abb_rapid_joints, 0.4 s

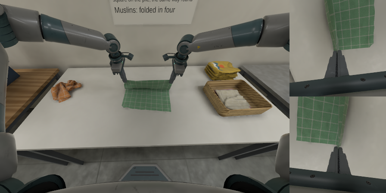R joints 114 33 -122 101 -82 62 -23, 659 -182 131, 17 4 -98, 98 -7 17, 2. L joints 114 27 -124 97 103 -58 -31, 670 137 132, 16 -8 -98, -98 6 -17, 2. Torso joints 653. Base. Head 0 49. Camera 134 -1 576, 66 0 -75, 0 -100 0
T_ROB_R: MoveAbsJ [113.5,33.0,-122.2,101.0,-81.7,61.6,-23.5], vmax, fine, tool0;
T_ROB_R: g_MoveTo 1.8;
T_ROB_L: MoveAbsJ [114.3,27.2,-124.3,97.2,103.4,-57.6,-31.4], vmax, fine, tool0;
T_ROB_L: g_MoveTo 2.1;
Set_torso [653.4];
Set_base [0.0,0.0,0.0];
Set_head [0.0,48.7];

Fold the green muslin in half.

T_ROB_R: MoveAbsJ [114.5,35.2,-124.8,114.6,-92.0,58.9,-9.0], vmax, fine, tool0;
T_ROB_R: g_MoveTo 0.0;
T_ROB_L: MoveAbsJ [114.8,31.1,-125.7,111.4,91.8,-54.6,-17.6], vmax, fine, tool0;
T_ROB_L: g_MoveTo 0.3;
Set_torso [654.2];
Set_base [0.0,0.1,0.0];
Set_head [0.0,48.6];
